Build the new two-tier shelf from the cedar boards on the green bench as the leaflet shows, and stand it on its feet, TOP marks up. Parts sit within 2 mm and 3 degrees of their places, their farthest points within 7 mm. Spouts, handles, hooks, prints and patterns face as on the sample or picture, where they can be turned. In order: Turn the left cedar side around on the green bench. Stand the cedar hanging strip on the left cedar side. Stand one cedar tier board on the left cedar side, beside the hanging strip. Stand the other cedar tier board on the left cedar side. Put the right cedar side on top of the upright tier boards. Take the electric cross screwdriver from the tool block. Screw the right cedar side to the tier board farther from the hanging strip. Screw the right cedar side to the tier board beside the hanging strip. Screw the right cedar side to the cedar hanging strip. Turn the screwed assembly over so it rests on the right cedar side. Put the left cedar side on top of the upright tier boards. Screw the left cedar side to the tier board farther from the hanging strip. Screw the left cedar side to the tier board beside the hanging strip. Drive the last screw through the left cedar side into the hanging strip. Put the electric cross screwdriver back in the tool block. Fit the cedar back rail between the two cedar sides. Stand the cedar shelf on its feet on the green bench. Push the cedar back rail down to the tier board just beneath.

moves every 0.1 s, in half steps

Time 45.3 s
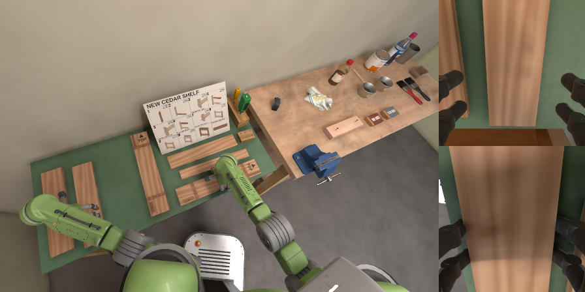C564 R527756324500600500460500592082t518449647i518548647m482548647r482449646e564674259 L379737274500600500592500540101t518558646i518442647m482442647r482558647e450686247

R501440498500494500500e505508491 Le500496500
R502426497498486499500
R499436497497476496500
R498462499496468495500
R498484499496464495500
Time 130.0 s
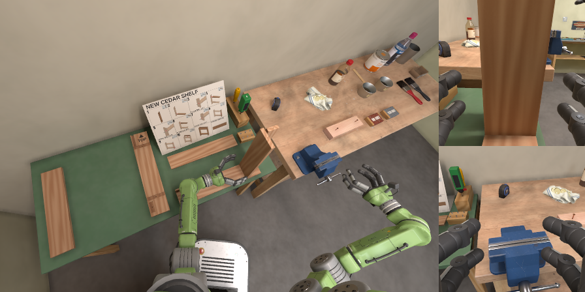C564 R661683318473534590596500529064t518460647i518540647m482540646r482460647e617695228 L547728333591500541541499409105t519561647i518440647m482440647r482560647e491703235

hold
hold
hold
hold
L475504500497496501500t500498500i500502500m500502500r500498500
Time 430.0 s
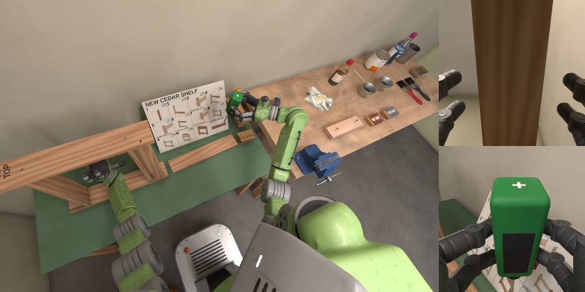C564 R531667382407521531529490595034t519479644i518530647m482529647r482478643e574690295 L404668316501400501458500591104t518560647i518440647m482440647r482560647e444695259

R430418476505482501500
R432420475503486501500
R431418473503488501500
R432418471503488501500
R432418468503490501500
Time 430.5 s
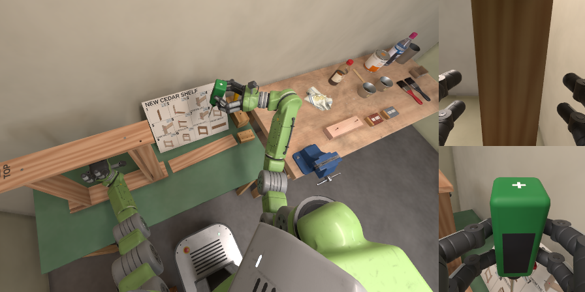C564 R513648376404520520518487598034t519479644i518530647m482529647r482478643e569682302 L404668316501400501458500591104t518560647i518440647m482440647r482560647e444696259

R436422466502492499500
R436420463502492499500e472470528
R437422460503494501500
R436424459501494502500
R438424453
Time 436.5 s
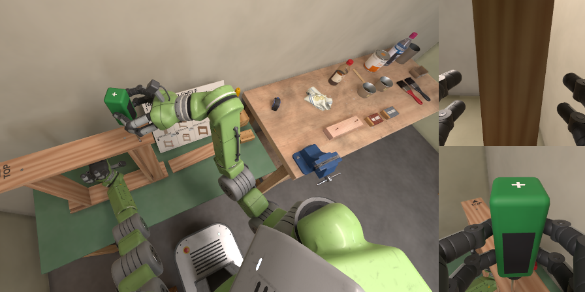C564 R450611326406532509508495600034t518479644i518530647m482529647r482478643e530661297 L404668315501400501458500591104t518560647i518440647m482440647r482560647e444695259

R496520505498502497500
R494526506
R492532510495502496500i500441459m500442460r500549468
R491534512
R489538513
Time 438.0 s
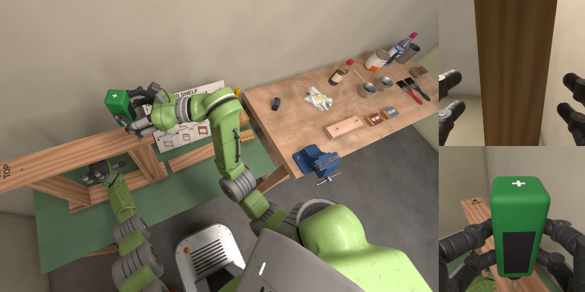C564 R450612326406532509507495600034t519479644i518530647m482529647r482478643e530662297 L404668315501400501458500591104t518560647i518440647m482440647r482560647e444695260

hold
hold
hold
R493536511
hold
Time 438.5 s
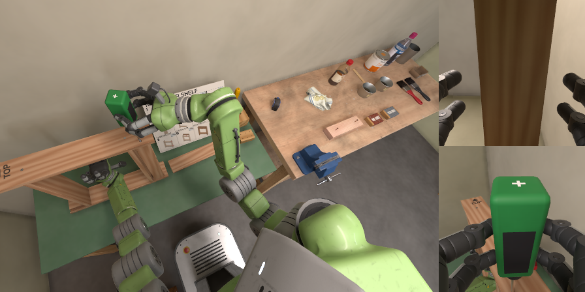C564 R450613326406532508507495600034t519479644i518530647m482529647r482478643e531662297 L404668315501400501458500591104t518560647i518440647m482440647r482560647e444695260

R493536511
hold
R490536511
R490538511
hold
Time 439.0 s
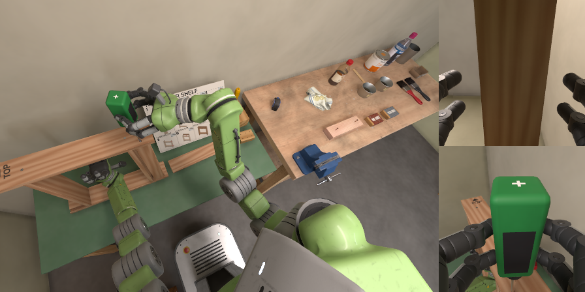C564 R450613326405532508507495600034t519479644i518530647m482529647r482479643e531663296 L404668315501400501458500591104t518560647i518440647m482440647r482560647e444695260

hold
R491538512
hold
hold
hold
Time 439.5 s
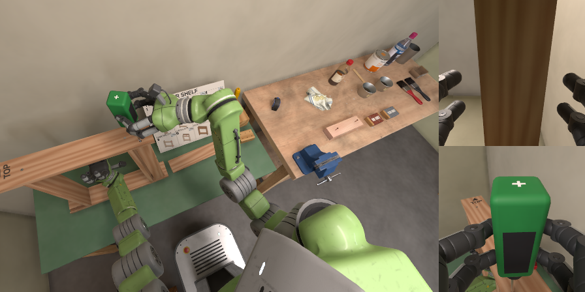C564 R450614326405532508507495600034t519479644i518530647m482529647r482478643e531663296 L404668315501400501458500591104t518560647i518440647m482440647r482560647e444695260

R490536511
R490536511
hold
hold
hold
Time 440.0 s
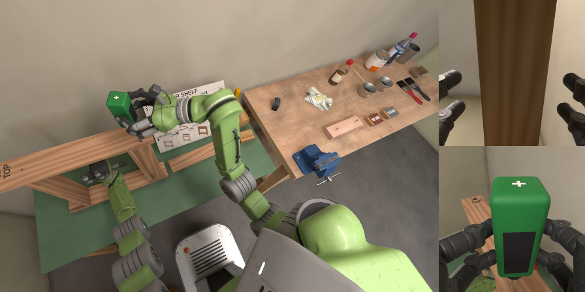C564 R450614326406532508507495600034t519479644i518530647m482529647r482479643e531663296 L404668315501400501458500591104t518560647i518440647m482440647r482560647e444695260

hold
hold
R494534510
R494536510
hold
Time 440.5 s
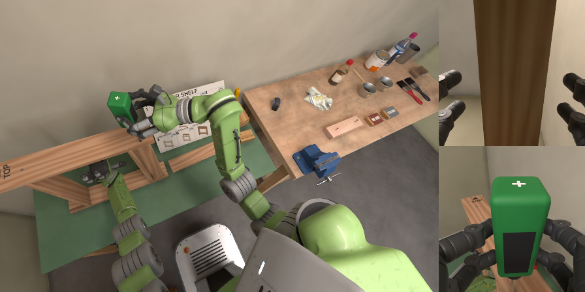C564 R450614326405532508507495600034t519479644i518530647m482529647r482479643e531664296 L404668315501400501458500591104t518560647i518440647m482440647r482560647e444695260

R493536511
hold
hold
R490536511
hold
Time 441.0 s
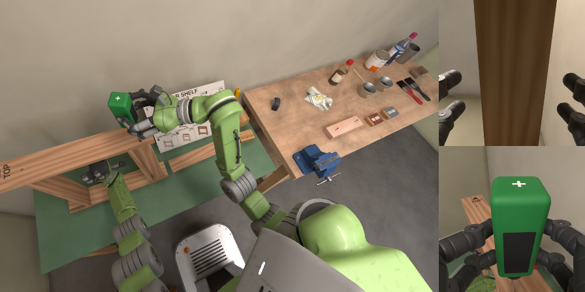C564 R450615326405531508507495600034t519479644i518530647m482529647r482479643e532664296 L404668315501400501458500591104t518560647i518440647m482440647r482560647e444695260

R492536510
hold
hold
R491536512
hold
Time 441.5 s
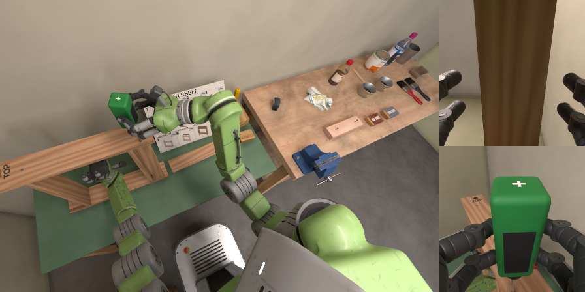C564 R450615326405531508506495600034t519479644i518530647m482529647r482479643e532664296 L404668315501400501458500591104t518560647i518440647m482440647r482560647e444695260

hold
hold
hold
hold
R492534510
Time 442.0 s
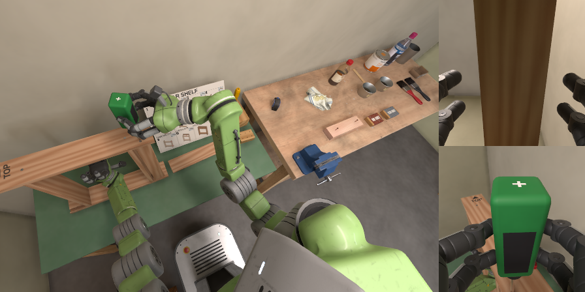C564 R450616326405532507506495600034t519479644i518530647m482529647r482479643e532664296 L404668315501400501458500591104t518560647i518440647m482440647r482560647e444695260

R493536509
hold
hold
hold
hold
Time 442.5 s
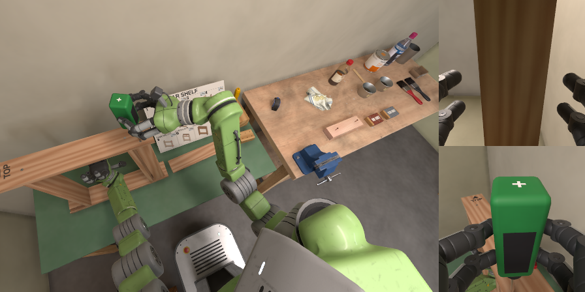C564 R451616326405531507506495600034t519479644i518530647m482529647r482479643e532665296 L404668315501400501458500591104t518560647i518440647m482440647r482560647e444695260

R492536510
hold
hold
R491536512
hold
hold
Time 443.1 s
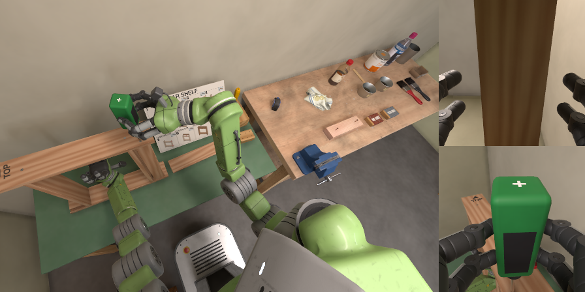C564 R451616326405531507506495600034t519480644i518530647m482529647r482479643e532665296 L404668315501400501458500591104t518560647i518440647m482440647r482560647e444695260

hold
R497514506497506495500 L509504481t500495500i500505500m500505500r500495500
R504490502498506497500 L522508455
R512454505500506500500 L533512427i500505500
R525422511504506507500 L543508407t500498500i500505500m500505500r500495500
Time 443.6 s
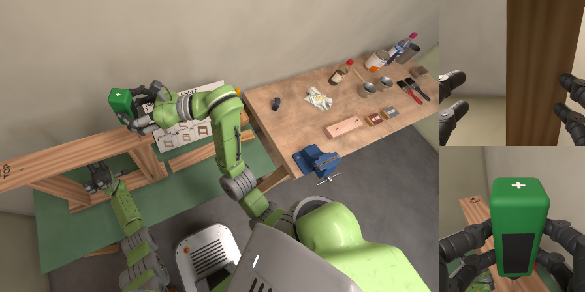C564 R451613328406533509508496600034t518479644i518530647m482529647r482478644e532662297 L408670307501400501458501591095t518556647i518444647m482444647r482556647e451704249

R547432533508508514500e511480535 L551508393t500498500
R567468558510512517500 L558508398498502501500t500498500m500504500e568536406
R574498575509514515500 L579512433490506499500t500497500m500502500e573530411
R575512579508516514500i500441460r500550466 L597514471482510497500t500497500i500507500m500506500r500493500e573522415
R572520578506518510500 L603508502475514496500t500487500i500522499m500522499r500478499e566508419
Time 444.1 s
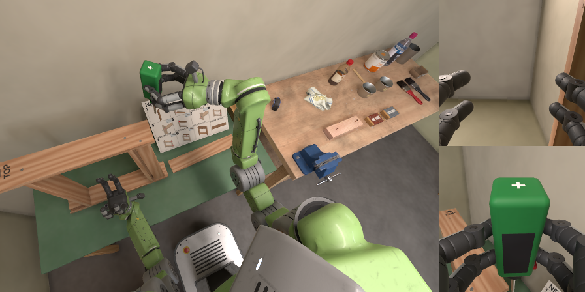C564 R468605346404518522521490597034t518479644i518530647m482529647r482478644e540664305 L428672288499401511463511592085t518552646i518451647m482451647r482549647e470713223

R570528575504520507500 L603504518470516497500t500499500i500503500m500503500r500497500e554502422
R568534569502520503500 L598498524467516496500i500494500m500494500r500506500e542496426
R566538565501522502500 L591494525465516500500e532492428
R565540564500522500500 L584494527463516501500e523488433
R565546564496522498500 L577494531463514501500i500497500e516486440
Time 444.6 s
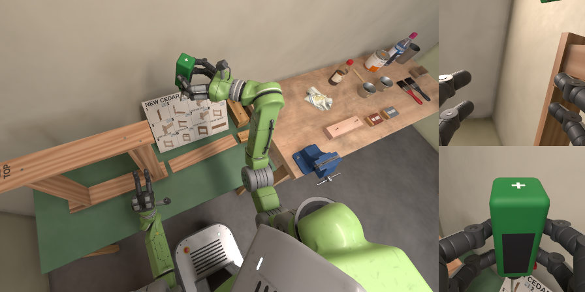C564 R487615366410516540539490592034t518479644i518530647m482529647r482478644e552672305 L452671296500409541477540589086t518551647i518450647m482449647r482550647e481712203

R564550562496522498500 L570492533463514501500e509486444
R562554561495522496500 L566494533464514502500r500501500e503486450
R562554558495524496500 L560498534463512504500e500486456
R563556556492524495500 L555500535462510502500e495484461
R564558553492522495500 L551502535462510502500e491486466
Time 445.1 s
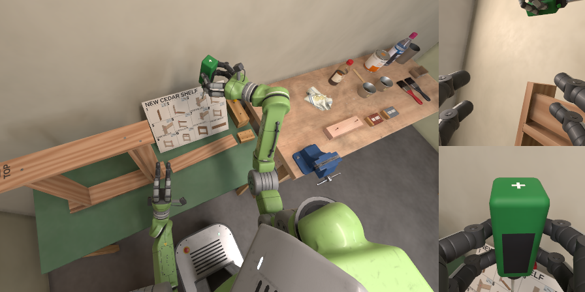C564 R502629381420521555555493583034t518479644i518530647m482529647r482478644e559679303 L467671306505425566485565575086t518551647i518449647m482449647r482551647e481708190

R563560551492522495500 L546506535462510502500e488488472
R563562551492522495500 L541512534462508499500
R562564549492520495500 L537514531461506497500
R561566548492520495500 L533518529461504497500
R561564545492522495500 L530522527461502497500
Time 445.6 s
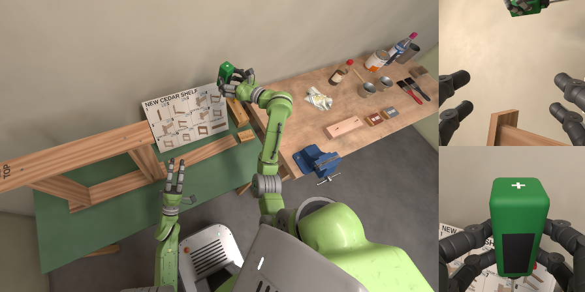C564 R521649397434530569571496570034t518479644i518530647m482529647r482478644e564684301 L479675317509455589490588546087t518551646i518449647m482449647r482551647e477705184

R560566543494522497500 L526526524460500496500
R559566542494520497500 L522528522462498495500
R562568542495520496500 L519532517464496494500
R562568542496520498500 L518536510463496492500
R562568542497522499500 L517538506463494492500
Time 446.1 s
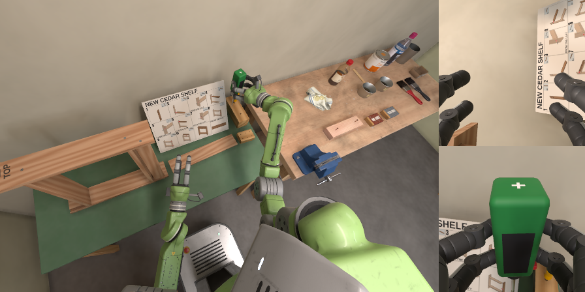C564 R538668410448536578583498556034t518479644i518530647m482529647r482478644e567689298 L484685322505487599496599513087t518551646i518449647m482449647r482551647e472704184

R563566544499522498500 L515540503463492492500
R563562544503522498500 L512544497463490489500
R562562542504520500500 L513546490465488488500
R552570537505516501500 L512546486465486488500
R535576528505512501500 L514546480465486488500
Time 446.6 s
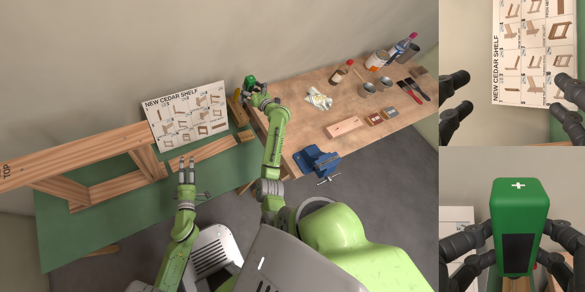C564 R554687422462534586591497542034t518479644i518530647m482529647r482478644e570694297 L488698321496520598507598481087t518551646i518449647m482449647r482551647e466704188

R515570514504508500500 L515548475466484490500
R502552503 L516550468466482490500
R496526498 L518550459469480491500
L523550452469480491500
R498496497 L526552443468478493500
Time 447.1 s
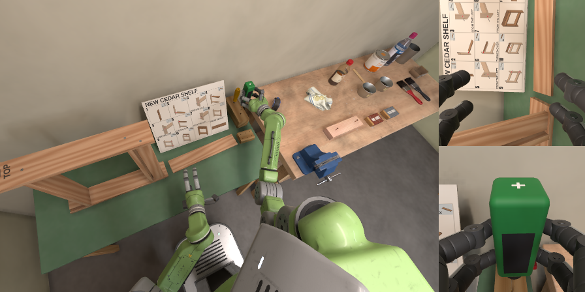C564 R555697424464533587592496539034t518479644i518530647m482529647r482478644e569697295 L492711312484545588520588458087t518551646i518449647m482449647r482551647e461705195

L530552433469476495500
L533552422471476498500
L530552424472478500500
L506554459468482500500
L481554504464488498500
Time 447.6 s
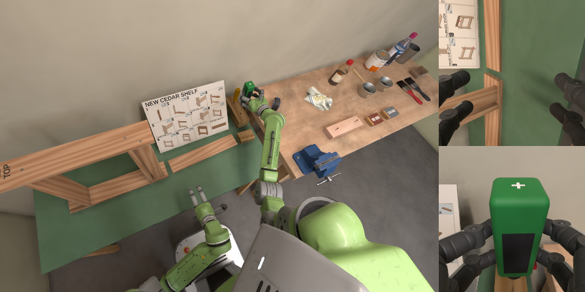C564 R555697424464533587592496539034t518479644i518530647m482529647r482478644e569697295 L498727296469569566532572439087t518551646i518449647m482449647r482551647e461705204

L469550542461492493500
L469542565462496487500
L473532584465498484500
L478520597468498482500
L482510603470500481500
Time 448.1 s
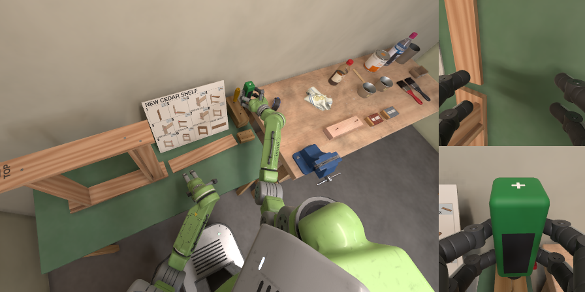C564 R555697424464533587592496539034t518479644i518530647m482529647r482478644e569697295 L491737316478590538542544421087t518551646i518449647m482449647r482551647e477706221

L484504607470500481500
L483500610470500481500
L485498609473502481500e508450647
Re499502503 L484504607473502481500e499442647
Rm499442461r499550465 L483510601472502484500
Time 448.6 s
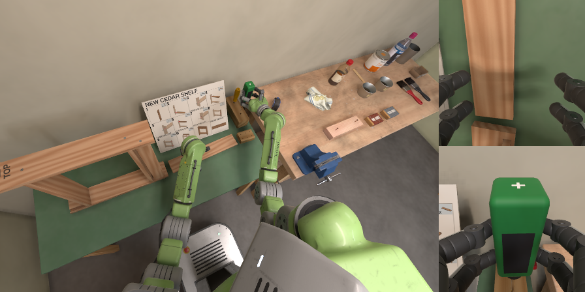C564 R555697424464533587592496539034t518479644i518530647m482529647r482478644e569698295 L487739346494599511546512412087t518551646i518449647m482449647r482551647e481694259

L484510579476500486500
R500494496 L488510554482500490500
L494506525
hold
hold
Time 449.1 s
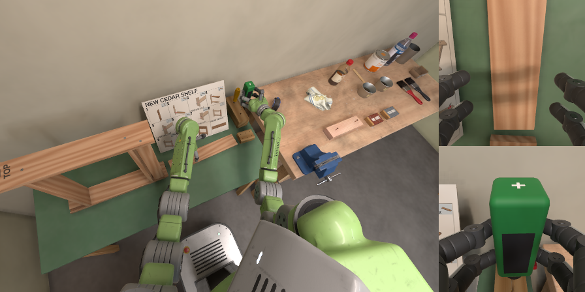C564 R555697424464533587592496539034t518479644i518530647m482529647r482478644e569698295 L485741356500600499546499411087t518551646i518449647m482449647r482551647e479681278

hold
R499504491e499492494 L503522494e502494499
R502514487 L506546490500498500500e502500496
R502520487e500498493 L506554490e502510496
R500522488e499508491 L502552492e502508499
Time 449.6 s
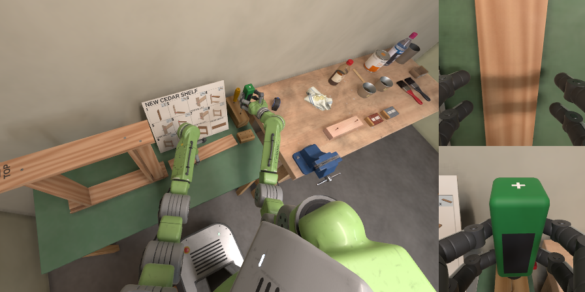C564 R556701422464533587592496539034t518479644i518530647m482529647r482478644e569697292 L486750354500600499547499412087t518551646i518449647m482449647r482551647e480682277

R499522494e499502498 L500540496e501508502
R500530496 L499532494e501508502
R498536497 L500516496e501500502
R498538497 Le501496502
R498540497
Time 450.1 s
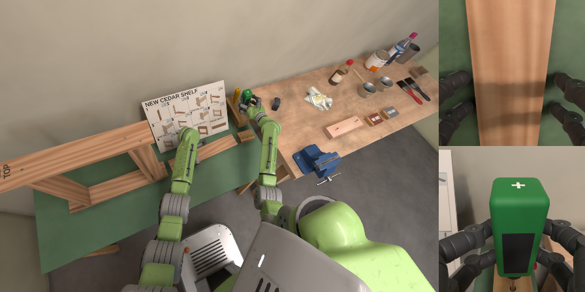C564 R556711422464533587592496539034t518479644i518530647m482529647r482478644e569699291 L486756354500600500547500412087t518551646i518449647m482449647r482551647e480683277

R500540496
R500532496
R500524496
R498512497
hold
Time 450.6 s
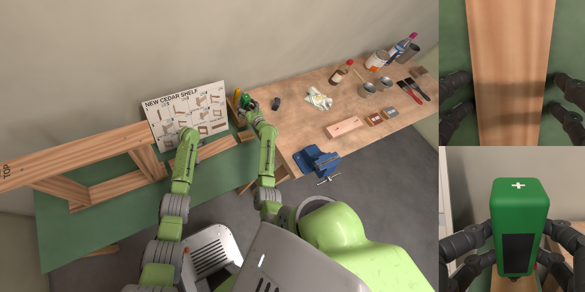C564 R556718422464533587592496539034t518479644i518530647m482529647r482478644e569701290 L486756354500600500547500412087t518551646i518449647m482449647r482551647e480684277

hold
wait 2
Rt500530485i499451474m499452475r499541476 L499502498t500497500i500503500m500503500r500498500
Rt500511496i500481495m500481495r500516495 Lt500494500i500505500m500505500r500495500
Rt500499500i500500501m500500501r500500501 Lt500495500i500505500m500505500r500495500
Rt500499500i500501500m500501500r500499500 L498502497i500505500m500505500r500495500
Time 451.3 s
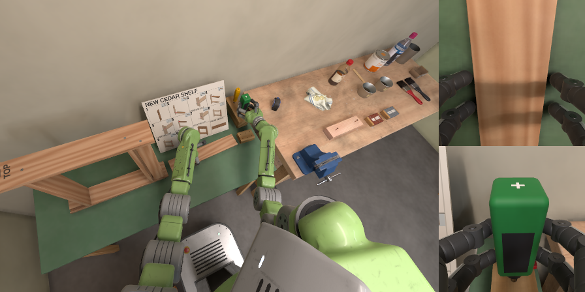C564 R556718422464533587592496539038t518477644i518531648m482531648r482476645e569701290 L486756354500600500547500412079t518546646i518451646m482452646r482549646e480683278

Rt500499500i500501500m500501500r500499500 Lt500499500i500505500m500505500r500495500
Rt500499499i500501499m500501499r500499499 Lt500499500i500505500m500505500r500494500
Rt500494500i500504499m500504499r500495500 Lt500498500i500506500m500505500
R500498496t500485502i500510499m500510499r500486502 L500500496t500498500m500505500r500494500
R505496485t500482502i500512499m500513499r500482502 L500486496t500497500i500505500m500505500r500494500
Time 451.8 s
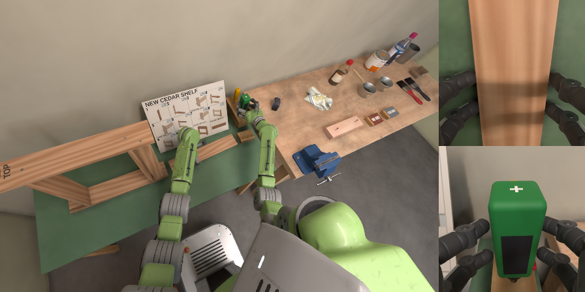C564 R556718421464533587592496539055t518467646i518538647m482537647r482467646e569701290 L486756354500600500547500412073t518545646i518456646m482456646r482545646e480683278

R510490473i500508500m500509500 L498470497t500495500i500501500m500501500r500499500
R513486460i500504500 L499460498t500490499i500516499m500515499r500484499
R516482453i500501500m500501500 L500464496t500489499i500517498m500517498r500483498
R515482454t500499501 L499474498t500488498i500519497m500519497r500481497
R513484462 Lt500499501i500499501m500499501r500501501
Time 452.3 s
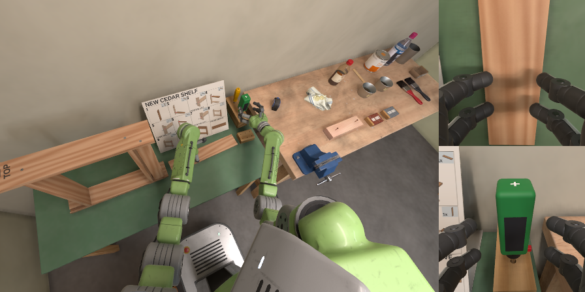C564 R559714412464533588592496539071t518457646i518544647m482544647r482457646e569703282 L486748354500600500547500412044t518532645i518473645m482473645r482528645e480682277

R507492477 Lt500497501i500499502m500499502r500501502
L499500498t500497501i500501502m500501502r500499502
Li500504501m500504501r500496501
Lt500496500i500505500m500505500r500495500
Lt500496500i500505500m500505500r500495500
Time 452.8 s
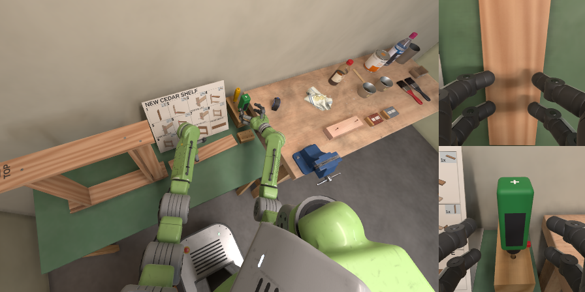C564 R560714410464533587592496539071t518456647i518544647m482544647r482457646e569703279 L486748355500600500547500412036t518527646i518475647m482475647r482526647e480682277

Lt500496500i500505500m500505500r500495500
Lt500496500i500505500m500505500r500495500
Lt500496500i500505500m500505500r500495500
Lt500496500i500505500m500505500r500495500
Lt500496500i500505500m500505500r500495500
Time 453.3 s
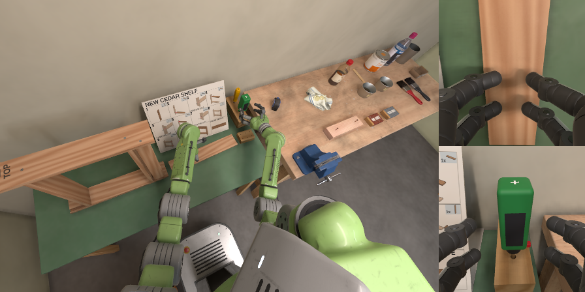C564 R560714410464533587592496539071t518456647i518544647m482544647r482457646e569703279 L486748354500600500547500412022t518521646i518482647m482482647r482518647e480682277

Lt500496500i500505500m500505500r500495500
Lt500496500i500505500m500505500r500495500
Lt500496500i500505500m500505500r500495500
Lt500496500i500505500m500505500r500495500
Lt500496500i500505500m500505500r500495500
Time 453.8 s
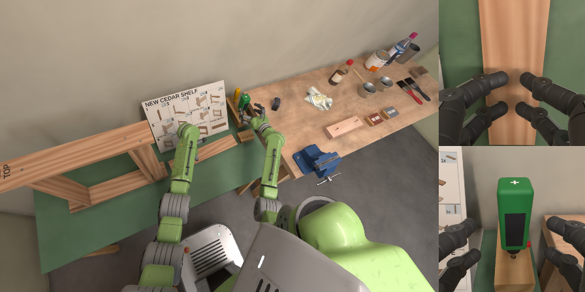C564 R560714410464533587592496539071t518456647i518544647m482544647r482457646e569703279 L486748354500600500547500412009t518515646i518489647m482489647r482511647e480682277

Lt500496500i500505500m500505500r500495500
Lt500496500i500505500m500505500r500495500
Lt500496501i500505500m500505500r500495500
Lt500499501i500498500m500498500r500502500
R509490488 Lt500506500i500490499m500490499r500509499
